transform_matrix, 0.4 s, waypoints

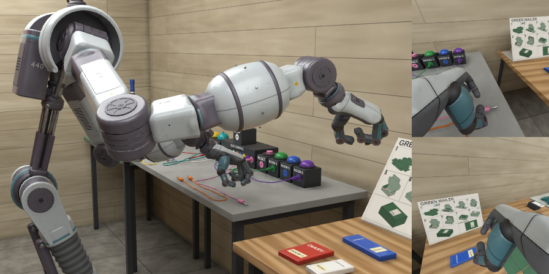R 583 -755 300, 30 36 -88, 76 -65 0, 10, tips 24 37 133, 26 80 135, 9 54 92. L 556 -204 58, 0 -47 -89, -100 -7 3, 10, tips 24 -37 133, 26 -80 135, 9 -54 93. Base. Camera -357 -1733 553, 45 88 -17, 89 -46 -1
right matrix: 0.573 0.761 0.304 0.583 0.670 -0.648 0.361 -0.755 0.472 -0.003 -0.882 0.300; gripper: 0.010; thumb: 0.024 0.037 0.133; index: 0.026 0.080 0.135; middle: 0.009 0.054 0.092
left matrix: 0.080 -0.997 0.003 0.556 -0.882 -0.072 -0.465 -0.204 0.464 0.035 -0.885 0.058; gripper: 0.010; thumb: 0.024 -0.037 0.133; index: 0.026 -0.080 0.135; middle: 0.009 -0.054 0.093
base: 0.000 0.000 0.000

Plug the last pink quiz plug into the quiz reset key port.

right matrix: 0.572 0.762 0.305 0.583 0.670 -0.648 0.362 -0.755 0.473 -0.003 -0.881 0.301; thumb: 0.024 0.036 0.133; index: 0.025 0.080 0.135
left matrix: 0.089 -0.996 0.011 0.555 -0.882 -0.084 -0.464 -0.212 0.463 0.032 -0.886 -0.003; thumb: 0.024 -0.036 0.134; index: 0.025 -0.081 0.135
